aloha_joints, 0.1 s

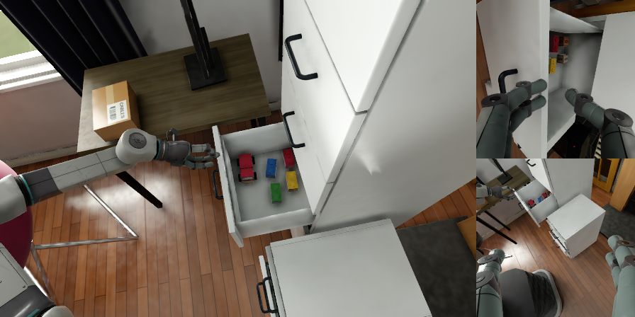R joints 107 37 -28 125 112 -92 122, 472 -41 621, 13 73 -67, 92 -35 -20, 126, tips 0 -75 146, 12 74 147, -12 74 147. L joints 90 145 -108 106 -15 28 -86, 308 756 253, 75 13 -65, 64 11 76, 23, tips 0 21 146, 12 -19 147, -12 -20 146. Torso joints 85. Camera 487 357 1039, -11 44 -89, 99 1 -12
[1.577, 2.530, -1.879, 1.857, -0.256, 0.492, -1.505, 0.18, 0.000, 0.021, 0.146, 0.012, -0.019, 0.147, -0.012, -0.020, 0.146, 1.867, 0.638, -0.488, 2.181, 1.960, -1.614, 2.136, 1.00, 0.000, -0.075, 0.146, 0.012, 0.074, 0.147, -0.012, 0.074, 0.147, 0.085]

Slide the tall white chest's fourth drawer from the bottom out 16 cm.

[1.487, 2.504, -1.745, 1.834, -0.232, 0.518, -1.418, 0.18, 0.000, 0.021, 0.146, 0.012, -0.019, 0.146, -0.012, -0.019, 0.147, 1.867, 0.638, -0.488, 2.182, 1.961, -1.614, 2.136, 1.00, 0.000, -0.075, 0.146, 0.012, 0.074, 0.147, -0.012, 0.074, 0.147, 0.085]
